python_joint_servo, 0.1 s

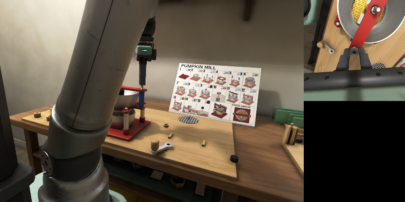R joints -76 -27 -55 114 -22 82 -93, 360 -3 1021, 0 0 -100, 86 50 0, 21. Torso joints 358. Base. Camera -199 -274 1117, 89 37 -26, 39 -92 5
arm.servo_j([-1.324, -0.473, -0.953, 1.998, -0.386, 1.440, -1.619])
arm.gripper.move(0.021)
torso.move(0.358)
base.move(0.000, 0.000, 0.000)

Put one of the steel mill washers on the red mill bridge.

arm.servo_j([-1.324, -0.472, -0.959, 2.010, -0.388, 1.426, -1.619])
arm.gripper.move(0.000)
